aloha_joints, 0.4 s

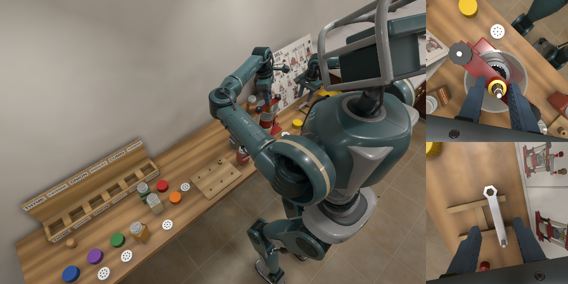R joints 70 78 -86 103 -98 75 -62, 396 -419 72, 0 0 -100, 100 -4 0, 43. L joints 92 -4 -88 70 -74 89 -75, 409 -124 214, -23 -13 -97, -50 87 0, 30. Torso joints 413. Base. Camera -94 574 905, 52 -39 -76, -64 -77 -4
[1.613, -0.074, -1.537, 1.229, -1.288, 1.549, -1.312, 0.27, 1.214, 1.365, -1.507, 1.803, -1.707, 1.314, -1.080, 0.39, 0.413, 0.000, 0.000, 0.000]

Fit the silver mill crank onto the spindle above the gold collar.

[1.686, 0.104, -1.482, 1.398, -1.238, 1.579, -1.128, 0.50, 1.131, 1.321, -1.544, 1.748, -1.762, 1.200, -1.080, 0.39, 0.413, 0.000, 0.000, 0.000]
